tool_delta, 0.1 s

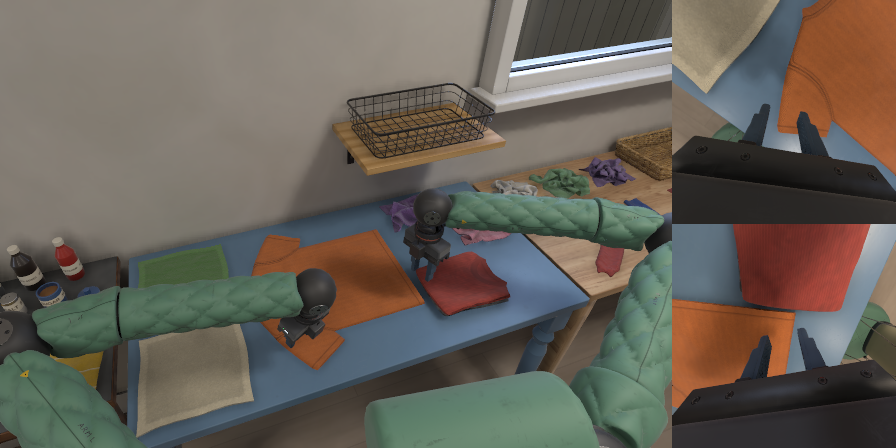R 215 824 801, 0 100 0, 63 0 -77, 38. L -96 839 613, -22 95 20, 68 1 73, 39. Base. Camera 1714, -1 64 77, 100 1 0

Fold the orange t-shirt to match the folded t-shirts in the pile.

R498502524500500518500 L478513515500502496500 B500500500
